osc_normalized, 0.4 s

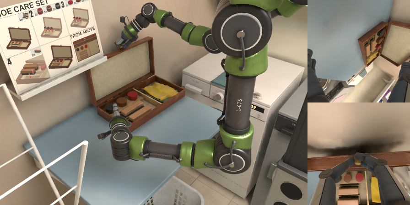R 841 -115 1181, 62 -2 -79, -2 -100 0, 6, tips 0 -18 144, 12 -1 144, -12 11 147. L 505 213 1031, 45 -54 -71, 69 -29 66, 126, tips 0 103 127, 12 -101 129, -12 -100 130. Base. Camera -179 808 1815, 53 -61 -59, -75 -66 -1

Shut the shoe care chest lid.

[-0.066, 0.003, 0.005, 0.000, 0.000, 0.000, 1.00, 0.000, 0.000, 0.000, 0.000, 0.000, 0.000, 0.000, 0.000, 0.000, 0.000, 0.000, 0.000, 0.000, 0.000, 0.000, -1.00, 0.000, 0.000, 0.000, 0.000, 0.000, 0.000, 0.000, 0.000, 0.000, 0.000, 0.000, 0.000]
